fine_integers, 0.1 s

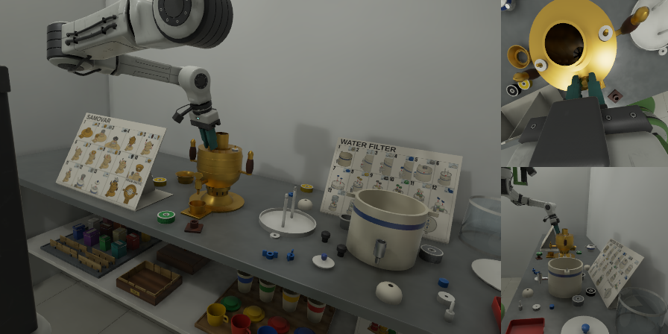R 707 203 231, 33 -8 -94, -25 -97 0, 17. Base. Camera -165 -381 469, 86 42 -28, 46 -88 9
70723,20304,23073,30296,-3889,5382,1694,0,0,0

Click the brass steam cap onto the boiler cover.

70733,20314,22347,30309,-3890,5326,0,-1,-10,1
